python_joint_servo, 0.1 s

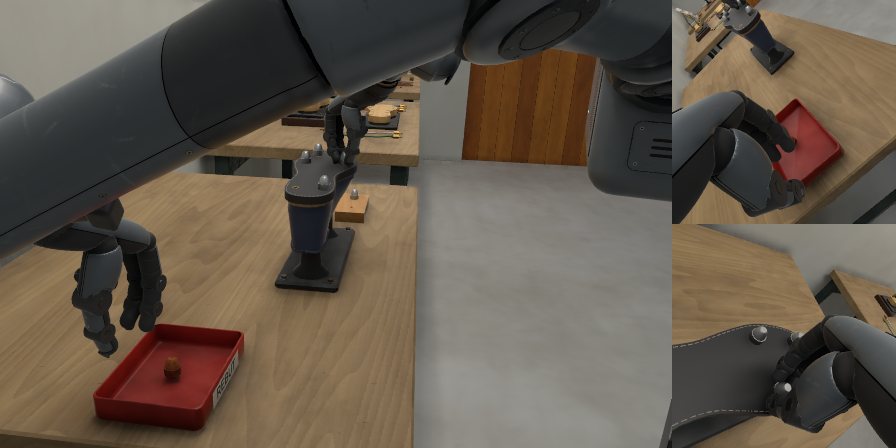R joints 105 62 -110 134 62 -81 133, 504 -116 175, -1 2 -100, 81 -58 -2, 10, tips 18 33 123, 25 60 124, 6 59 124, -14 43 56. L joints 74 89 -107 66 -24 75 64, 511 451 136, 0 0 -100, -9 100 0, 30, tips 17 -24 123, 26 -70 125, 6 -70 125, -13 -40 67. Torso joints 649. Base. Camera 164 837 416, 33 -88 -34, -93 -35 2
right.servo_j([1.836, 1.077, -1.915, 2.333, 1.086, -1.418, 2.322])
right.gripper.move(0.010)
right.move_thumb(0.018, 0.033, 0.123)
right.move_index(0.025, 0.060, 0.124)
right.move_middle(0.006, 0.059, 0.124)
right.move_ring(-0.014, 0.043, 0.056)
left.servo_j([1.284, 1.547, -1.861, 1.155, -0.421, 1.302, 1.119])
left.gripper.move(0.030)
left.move_thumb(0.017, -0.024, 0.123)
left.move_index(0.026, -0.070, 0.125)
left.move_middle(0.006, -0.070, 0.125)
left.move_ring(-0.013, -0.040, 0.067)
torso.move(0.649)
base.move(0.000, 0.000, 0.000)

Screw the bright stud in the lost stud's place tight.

right.servo_j([1.842, 0.901, -1.838, 2.156, 1.422, -1.624, 2.689])
right.gripper.move(0.000)
right.move_thumb(0.020, 0.049, 0.118)
right.move_index(0.024, 0.053, 0.122)
right.move_middle(0.006, 0.051, 0.121)
right.move_ring(-0.013, 0.043, 0.056)
left.servo_j([1.282, 1.543, -1.861, 1.151, -0.419, 1.303, 1.117])
left.move_thumb(0.016, -0.024, 0.123)
